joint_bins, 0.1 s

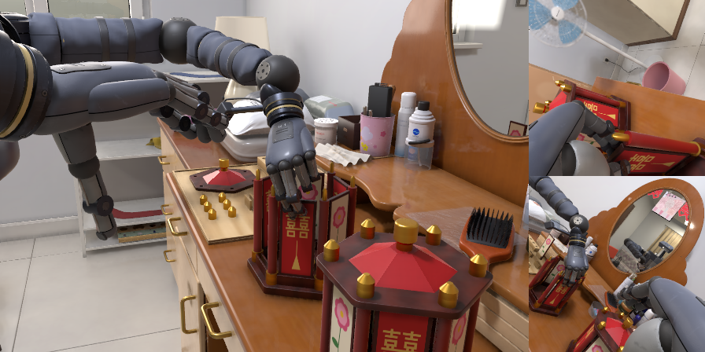R joints 77 109 -70 123 146 -42 -53, 401 -330 322, 34 37 -86, 58 64 50, 96, tips 15 -12 123, 21 106 124, 4 106 125, -13 107 122, -28 104 102. L joints 90 27 -97 85 113 -45 -64, 573 -9 154, 32 -11 -94, 26 97 -2, 1, tips 15 -38 124, 23 -54 126, 7 -54 125, -10 -43 56, -22 -42 51. Torso joints 649. Base. Camera 464 -749 462, 7 94 -32, 100 -7 1

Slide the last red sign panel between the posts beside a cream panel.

128 128 128 128 128 128 128 255 128 128 128 128 128 128 128 128 128 128 128 128 128 128 128 128 128 128 128 128 128 128 0 127 134 130 129 124 129 128 125 129 128 128 128 128 128 128 128 128 128 128
